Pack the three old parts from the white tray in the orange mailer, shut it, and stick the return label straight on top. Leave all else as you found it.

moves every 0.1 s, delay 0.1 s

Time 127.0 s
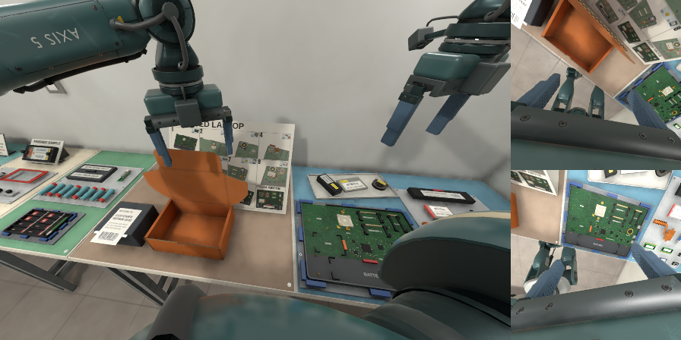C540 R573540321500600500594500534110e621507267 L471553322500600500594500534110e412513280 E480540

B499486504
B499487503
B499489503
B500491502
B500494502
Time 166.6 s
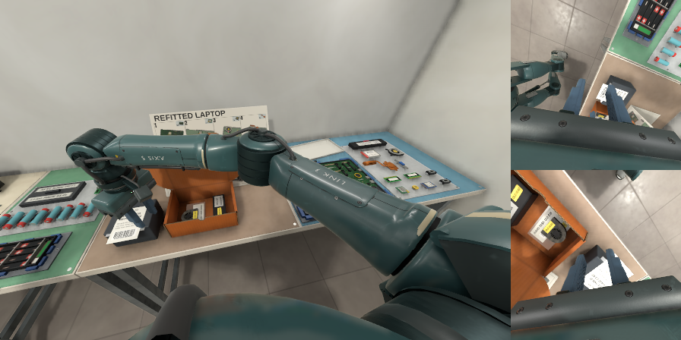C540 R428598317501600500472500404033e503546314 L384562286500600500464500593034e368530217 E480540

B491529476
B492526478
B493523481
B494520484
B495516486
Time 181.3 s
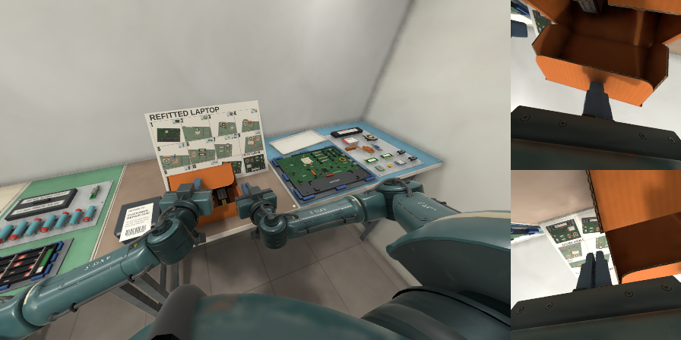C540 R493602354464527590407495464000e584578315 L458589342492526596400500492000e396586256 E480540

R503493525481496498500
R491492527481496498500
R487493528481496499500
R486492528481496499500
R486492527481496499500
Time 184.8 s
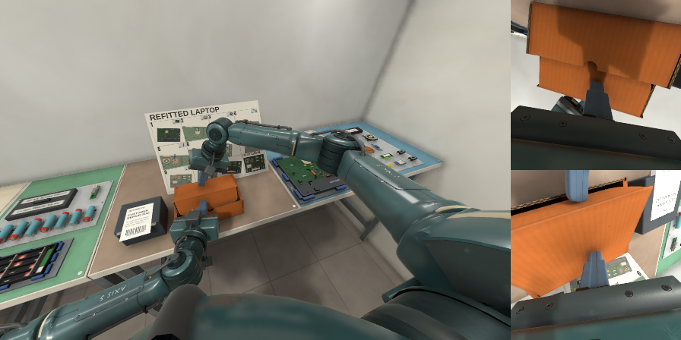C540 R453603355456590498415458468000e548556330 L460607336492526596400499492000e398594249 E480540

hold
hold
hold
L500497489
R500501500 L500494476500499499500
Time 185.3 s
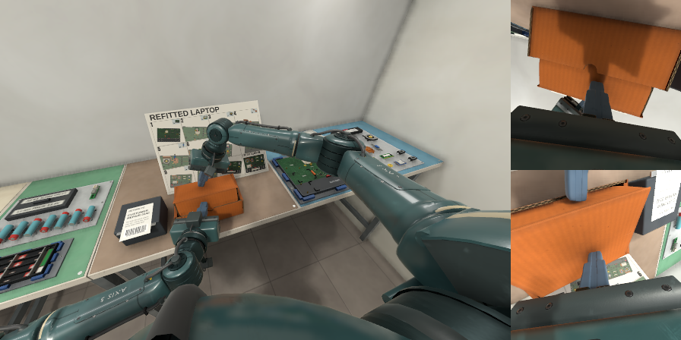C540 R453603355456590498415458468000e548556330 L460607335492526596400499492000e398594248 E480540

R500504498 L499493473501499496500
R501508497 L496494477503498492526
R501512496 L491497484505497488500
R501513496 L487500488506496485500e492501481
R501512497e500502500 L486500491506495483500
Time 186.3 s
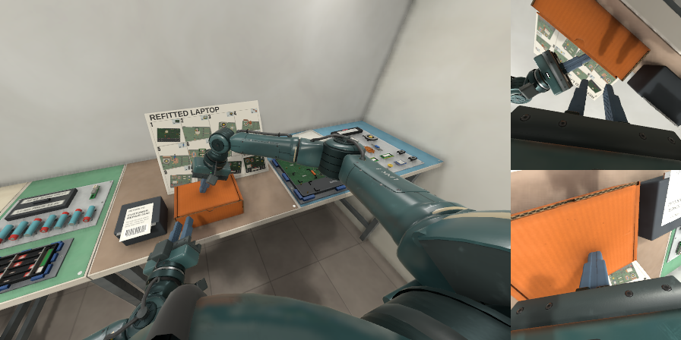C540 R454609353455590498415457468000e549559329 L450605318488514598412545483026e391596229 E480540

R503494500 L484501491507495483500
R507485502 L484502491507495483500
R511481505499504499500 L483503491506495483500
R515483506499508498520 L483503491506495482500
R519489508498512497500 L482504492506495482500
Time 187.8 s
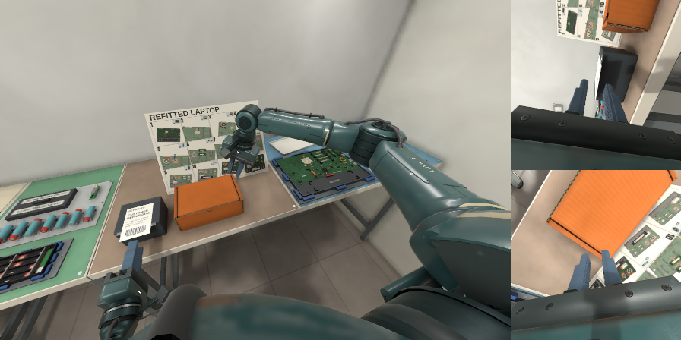C540 R482599365473596508409472531020e565550330 L421612305467500595493600498026e385591205 E480540

hold
hold
R499500500500500500500
L500500502
L497500509
L493500517
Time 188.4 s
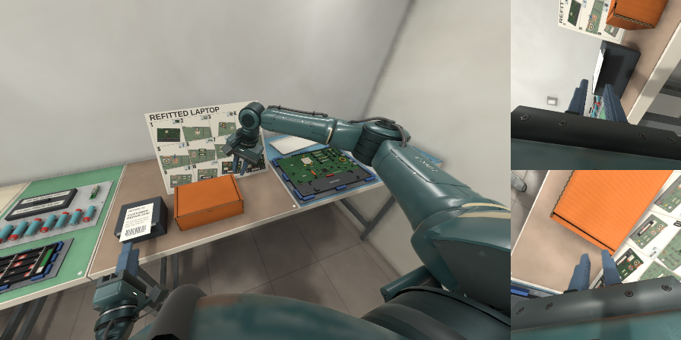C540 R485599366475597508411474537020e567549330 L419612304466500594500600500026e385590204 E480540

L492500522
L493500521e499501514
L495500513
hold
hold
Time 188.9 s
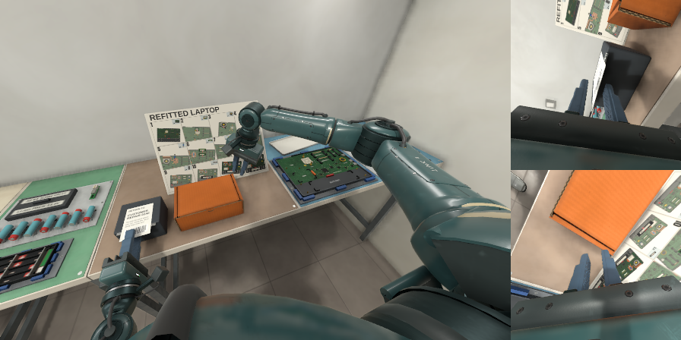C540 R485599366475597508411474537020e567549330 L415612313465500594500600500026e385591209 E480540

L501500499500500500474
hold
hold
hold
hold
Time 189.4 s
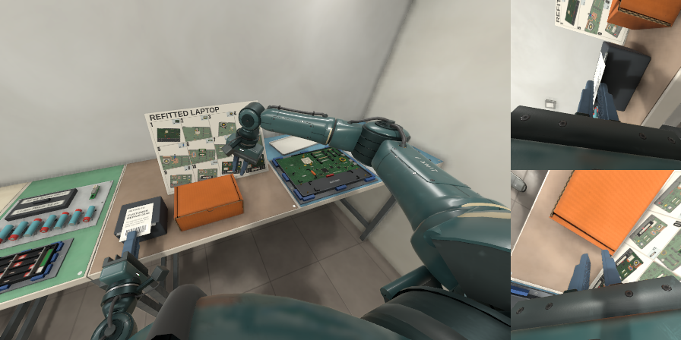C540 R485599366475597508411474537020e567549330 L415612313465500594500600500005e385591209 E480540

hold
hold
hold
R501501500499507498500 L500492500
R502501500498514497500 L500481500
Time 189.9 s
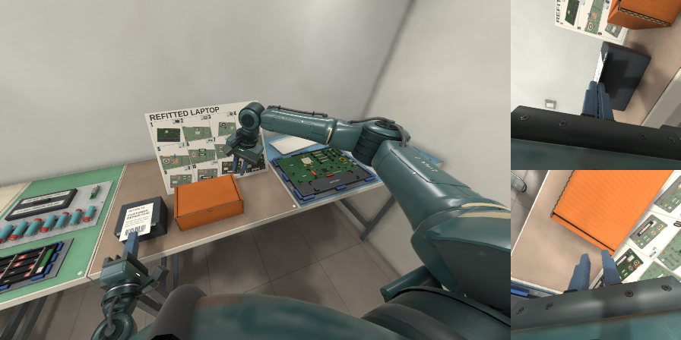C540 R485599366475597508411474537020e567549330 L415612313465500594500600500000e385591209 E480540

R502500499497516496500 L501470500
R502500499496516496500 L505464503
R502500500496516496500 L517472511
R502500500497516496500 L530485520
R502500500497516496500e492494502 L538495525500501500500e525527535
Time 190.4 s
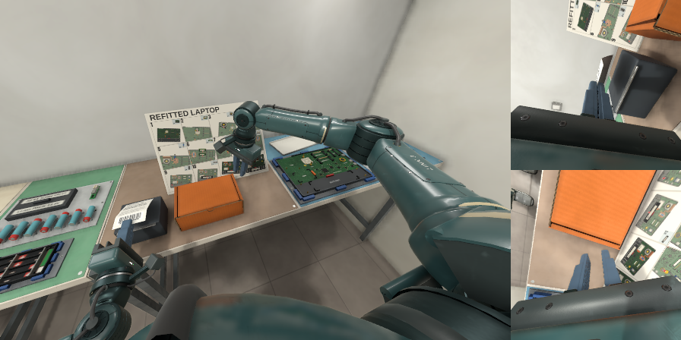C540 R486599366484598508423482561020e563549330 L418598315465500594500600500000e384590212 E480540

R502500499497516496500 L541499527e530526537
R502500499496516496500 L543501528e534525537
R502500499496516496500 L544501528e537521536
R502500499497516496500 L544502527e537517535
R501500499497516496500 L543501527500501500500
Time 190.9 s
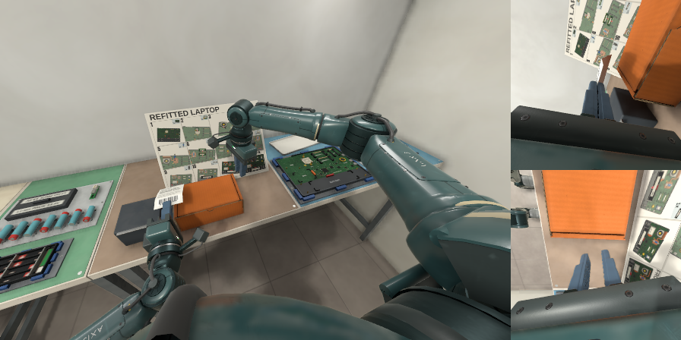C540 R487599365493600504444492582020e559546331 L440597330466500594500600500000e401604231 E480540

R501500499497516496500 L543501527
R501500499497515496500 L540501526
R501500499498509498500 L525501516
hold
L500500500
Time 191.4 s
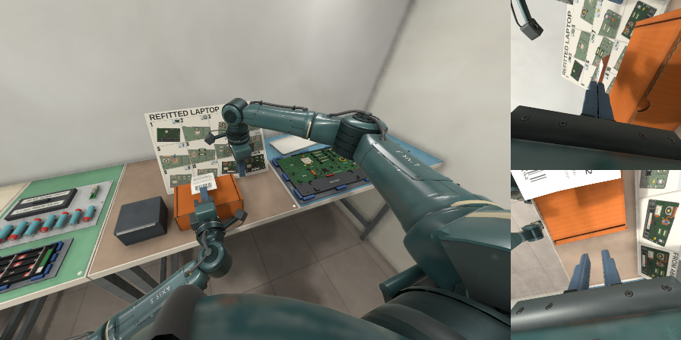C540 R487599364500600500467500594020e555546331 L460598342467500594500600500000e420608246 E480540

R500500500500500500500
R498500500 L500502500499500499500
R484501498 L501511498494500498500
R468501495 L502519496489500496500
R461501493 L502520496486500495500
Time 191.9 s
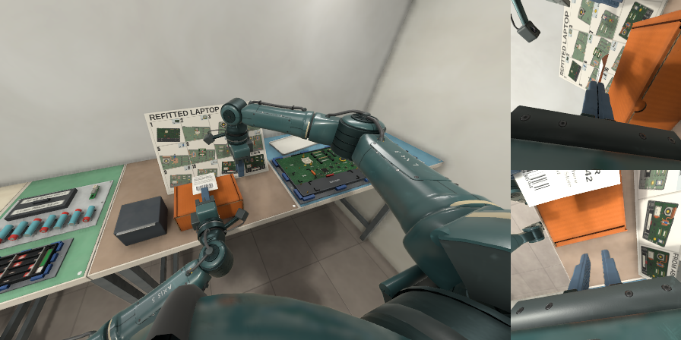C540 R485599364500600500467500594020e552546331 L461600342467504594501600497000e420609246 E480540

R461501494 L502517497485500495500e502500501
R463503494 L501514498485500495500
R464506493 L500511499486500495500
R467511491 L500507499491500496500
R472516491
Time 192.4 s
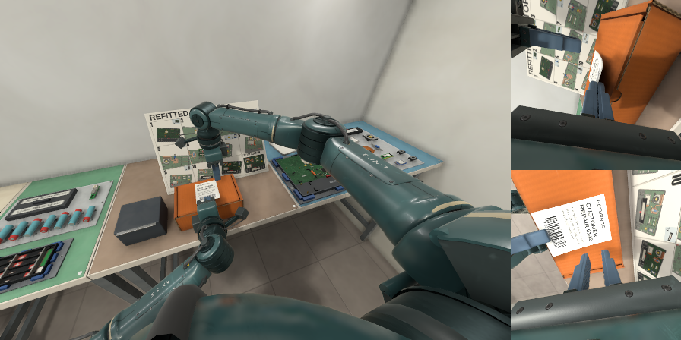C540 R465601361500600500467500594020e533547329 L461609341468531590510595471000e423609246 E480540

R482519494
R492519497e493506496
R499517499
R501513500 L501500500500500500512
R500508500 L501499500
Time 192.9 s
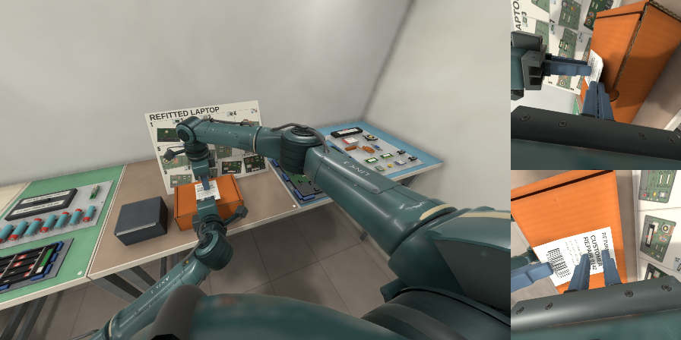C540 R456610358500600500467500594020e524551326 L461609341469534589511594468000e423609246 E480540

L500497500
L501497499
L501497497
L504496490
L505497484
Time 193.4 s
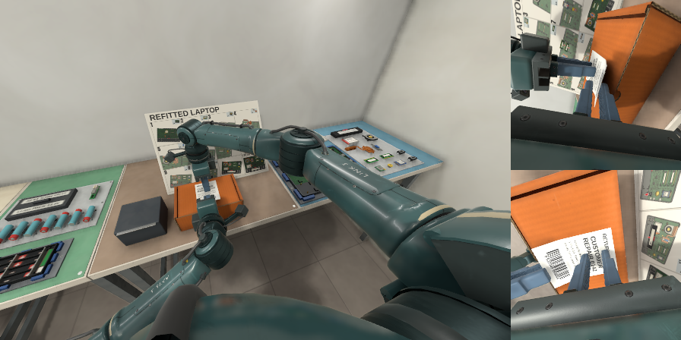C540 R456611358500600500467500594020e524552326 L462608340469534589511594468012e423610246 E480540

L506497480
R500502500 L505496478500500500528
R501495497 L501492473
R503487492 L495489468
R507487481 L489487463e485501482
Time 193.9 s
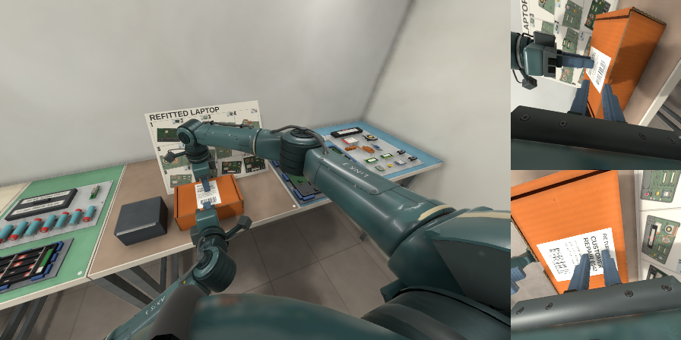C540 R457610357500600500467500594020e525551326 L464605329469534589511594468026e423611241 E480540

R511494471 L488487462
R510502473 L492491476
R507507481
R503512490
R501513497
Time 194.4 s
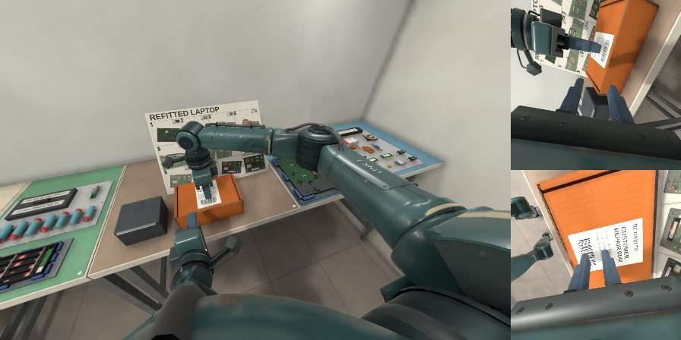C540 R461608346500600500467500594020e534552329 L460600315469534589511594468040e417612233 E480540

R500508500 L500500500
hold
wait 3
R500504500
R500506500e499499500
hold
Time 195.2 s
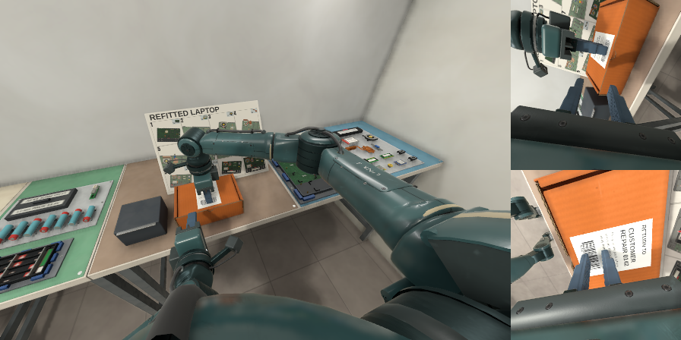C540 R461612345500600500467500594020e534553329 L460600315469534589511594468040e417612234 E480540

R500504501
R499496504
R497489509
R493489520
R490495528
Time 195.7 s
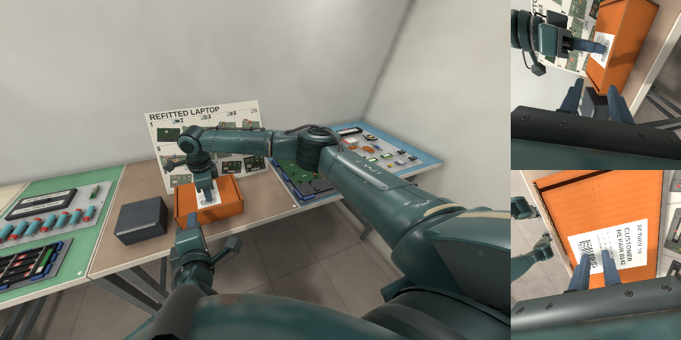C540 R460610347500600500467500594020e533551328 L460600315469534589511594468040e417612233 E480540

R491502526
R493506519
R497510510
R499512503
R500508500
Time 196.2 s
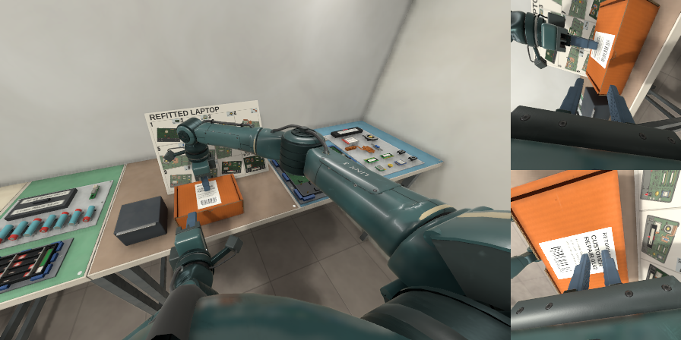C540 R457611358500600500467500594020e524552326 L460600315469534589511594468040e417612234 E480540

R500507500
hold
hold
R500496500
R500486500
R502477499
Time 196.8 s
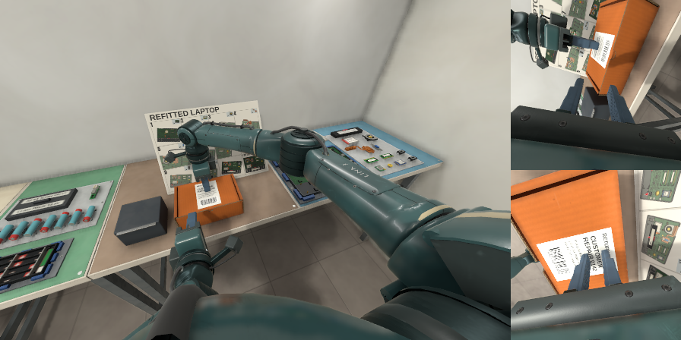C540 R457611358500600500467500594020e524552326 L460600315469534589511594468040e417612234 E480540

R509475497500500500530
R522477494e527486511
R534480490
R541481487
R542481486
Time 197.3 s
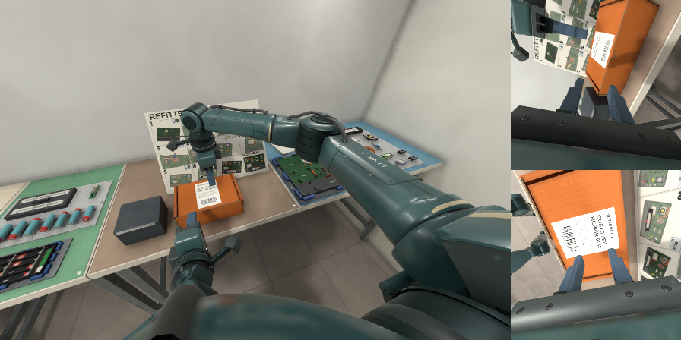C540 R465598356500600501467499594044e536545330 L460600315469534589511594468040e417612234 E480540

R542481486
R540483487
R526489492
hold
hold
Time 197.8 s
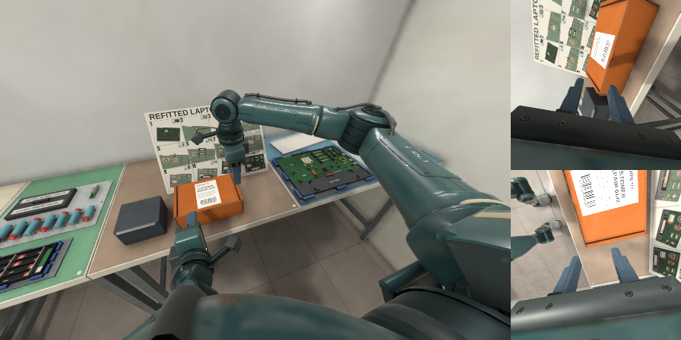C540 R485590349499600501467499594050e557542331 L460600315469534589511594468040e417612234 E480540

hold
hold
hold
hold
hold
